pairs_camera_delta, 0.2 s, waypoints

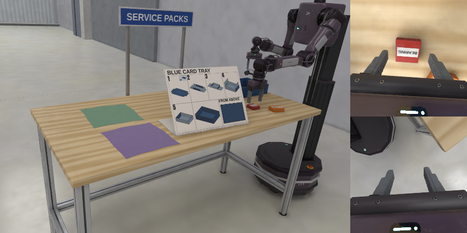R 610 -385 2195, -7 93 37, -100 -8 2, 60. L 465 -97 1623, -6 93 37, 85 -14 50, 82. Base. Camera 533, 7 -93 -37

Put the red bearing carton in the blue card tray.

R: position x=+0 y=+0 z=+0 | L: position x=-2 y=+10 z=+2 rotation rx=-0.2 ry=-0.1 rz=+0.2
